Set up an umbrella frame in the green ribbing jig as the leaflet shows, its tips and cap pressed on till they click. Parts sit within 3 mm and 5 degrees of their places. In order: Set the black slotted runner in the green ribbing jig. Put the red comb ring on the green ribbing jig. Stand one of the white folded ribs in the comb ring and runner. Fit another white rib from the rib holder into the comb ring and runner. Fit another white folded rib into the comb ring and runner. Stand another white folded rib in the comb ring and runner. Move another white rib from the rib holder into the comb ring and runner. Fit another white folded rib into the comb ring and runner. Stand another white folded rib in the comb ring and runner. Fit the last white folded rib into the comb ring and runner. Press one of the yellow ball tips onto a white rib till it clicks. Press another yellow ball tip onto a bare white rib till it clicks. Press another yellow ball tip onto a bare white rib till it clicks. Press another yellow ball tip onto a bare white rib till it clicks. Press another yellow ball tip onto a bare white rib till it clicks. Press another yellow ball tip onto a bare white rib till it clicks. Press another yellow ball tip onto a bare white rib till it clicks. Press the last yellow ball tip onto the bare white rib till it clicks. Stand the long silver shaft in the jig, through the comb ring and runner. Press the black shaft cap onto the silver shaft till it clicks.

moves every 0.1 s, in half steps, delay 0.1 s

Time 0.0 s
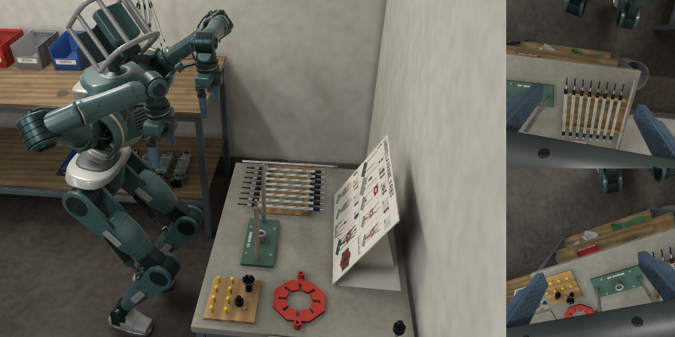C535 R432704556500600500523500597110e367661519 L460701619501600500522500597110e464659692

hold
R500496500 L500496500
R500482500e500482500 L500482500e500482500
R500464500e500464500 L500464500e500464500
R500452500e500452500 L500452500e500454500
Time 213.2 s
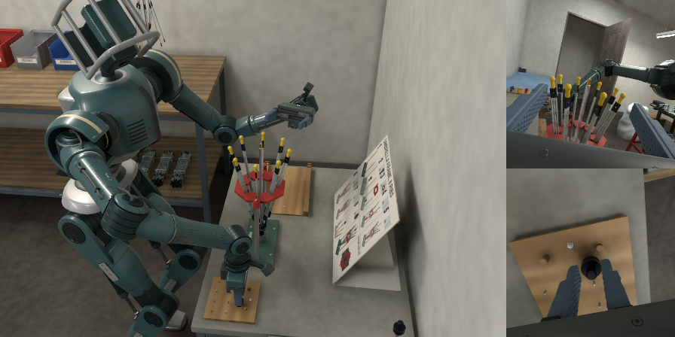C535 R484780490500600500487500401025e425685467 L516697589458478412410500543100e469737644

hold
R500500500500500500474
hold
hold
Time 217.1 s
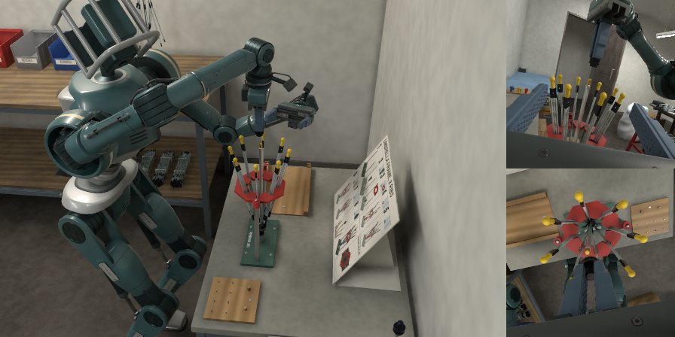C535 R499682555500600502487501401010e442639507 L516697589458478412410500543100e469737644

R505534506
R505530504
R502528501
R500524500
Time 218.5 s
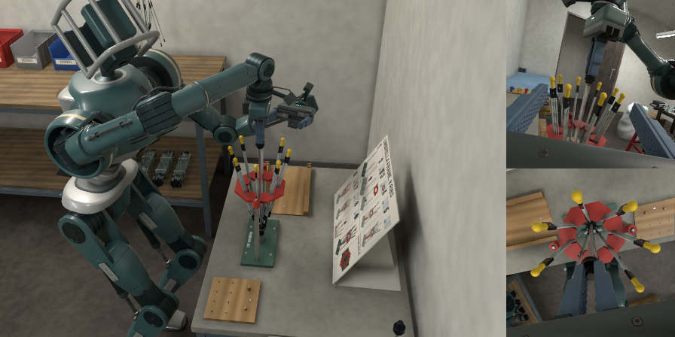C535 R499693554500600501487501401010e443643505 L516697589458478412410500543100e469737644

R500534500
R501536498
hold
R501532498500500503500
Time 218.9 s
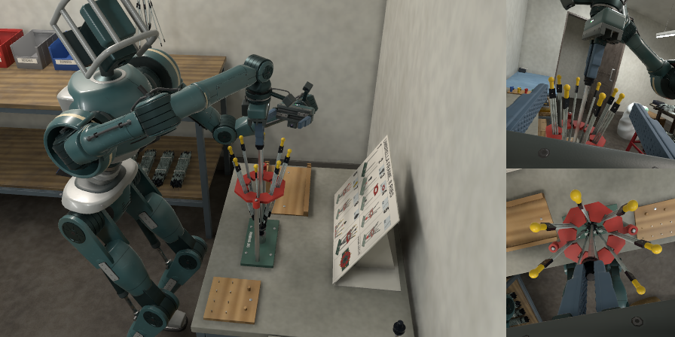C535 R499693554501600501487502401010e443643504 L516697589458478412410500543100e469737644

hold
R503530500
R503518500
R502504501
R500502500
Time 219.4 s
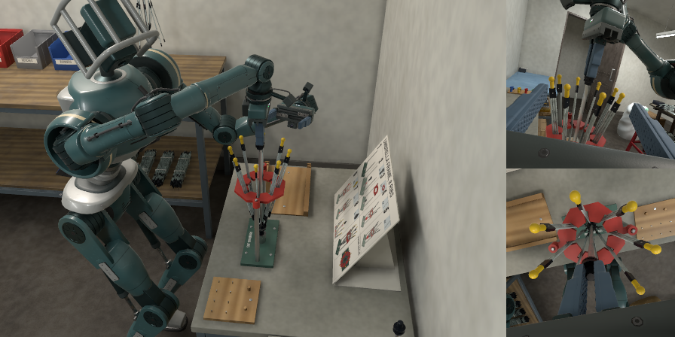C535 R499693554500600502487502401010e443643504 L516697589458478412410500543100e469737644

R500500500500500500518
hold
hold
hold
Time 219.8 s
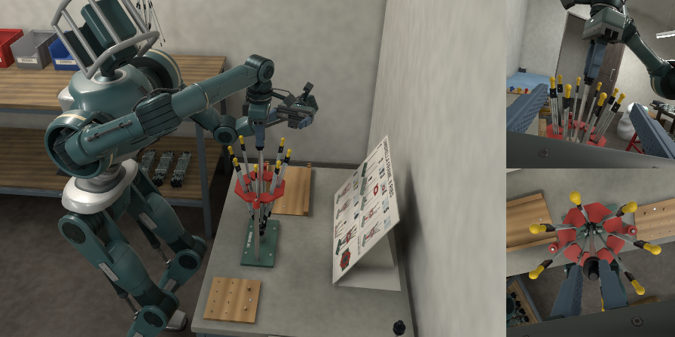C535 R500693554500600501487501401025e443643505 L516697589458478412410500543100e469737644

R500494500
R498456499501498498500
R497416498500496493540
R491412489502486477540
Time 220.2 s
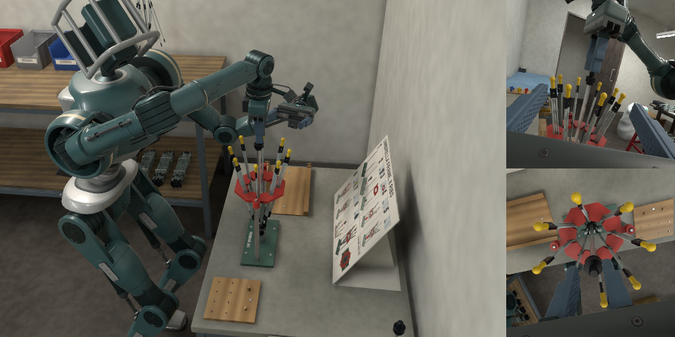C535 R499690554500600502487502401028e443642505 L516697589458478412410500543100e469737644

R482434480504476464540
R478454472506472455540e431476421
R477462474507470453540e428486418
R478464476507470453540
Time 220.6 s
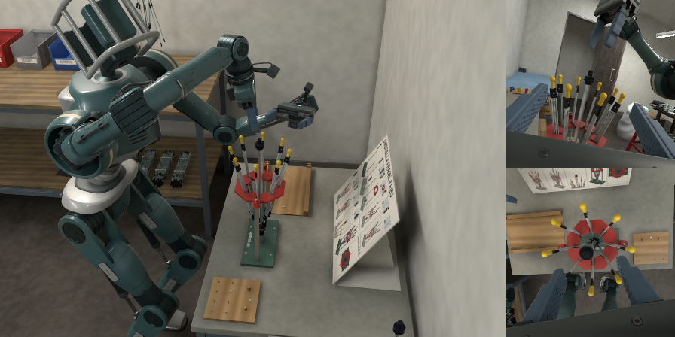C535 R496674550528596507505506400066e432635495 L516697589458478412410500543100e469737644

R478464476506470455539
R478464476506472455500
R476464478506472455500
R480470483505476462500
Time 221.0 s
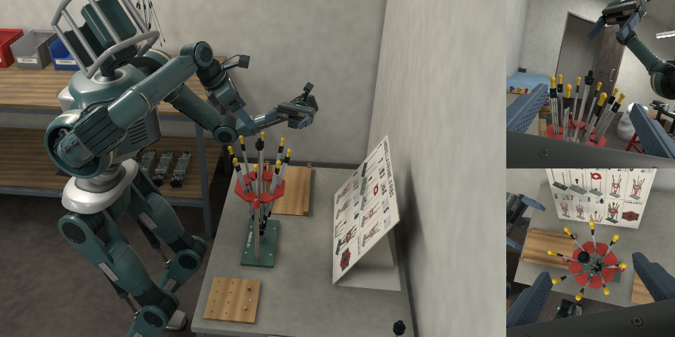C535 R491666545556581519528504404102e418637479 L516697589458478412410500543100e469737644

R485478487503482472500
R492488494501490486500
R498496499501496496500
hold
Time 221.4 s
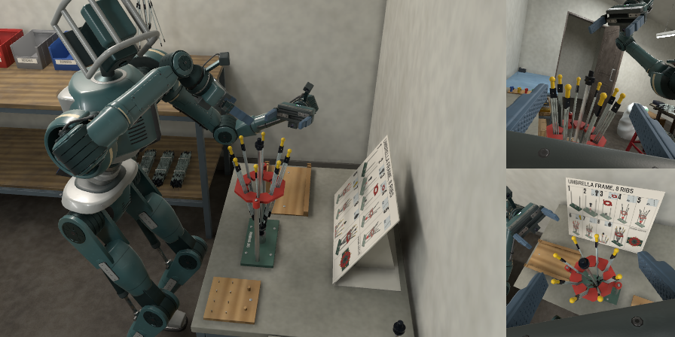C535 R488662542566570527538499408109e409643470 L516697589458478412410500543100e469737644

hold
hold
hold
hold
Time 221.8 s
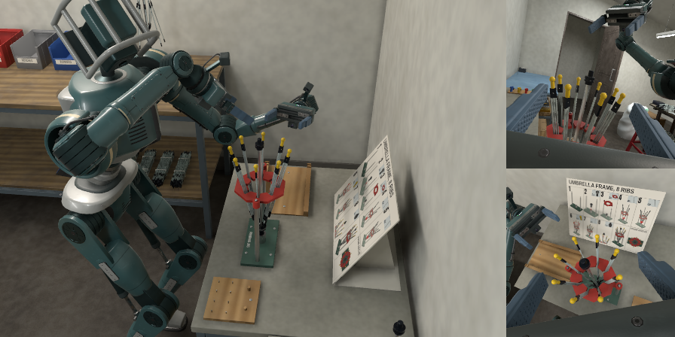C535 R488662542566570528539500408109e409643469 L516697589458478412410500543100e469737644

hold
hold
hold
hold
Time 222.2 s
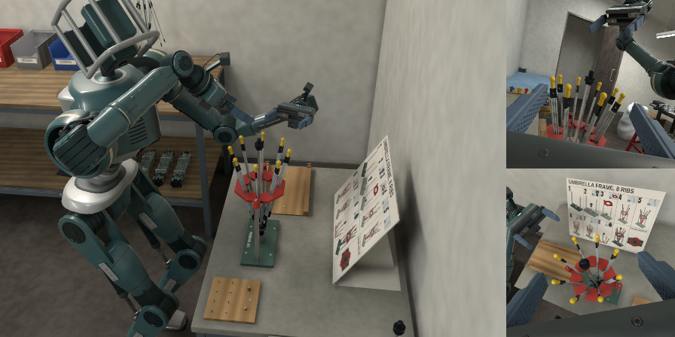C535 R488662542566570528539500408109e409643469 L516697589458478412410500543100e469737644

hold
hold
hold
hold
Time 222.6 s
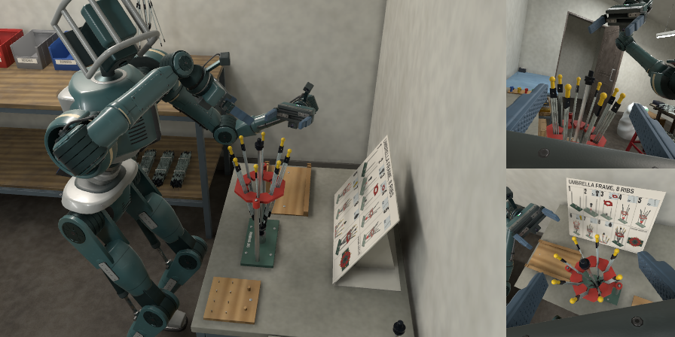C535 R488662542566570528539500408109e409643469 L516697589458478412410500543100e469737644

hold
hold
hold
hold
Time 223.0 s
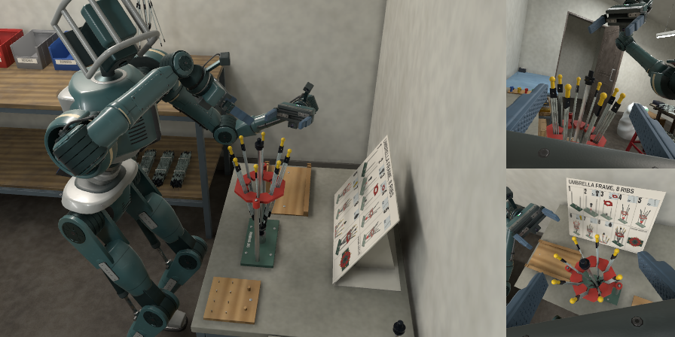C535 R488662542566570528539500408109e409643469 L516697589458478412410500543100e469737644

done
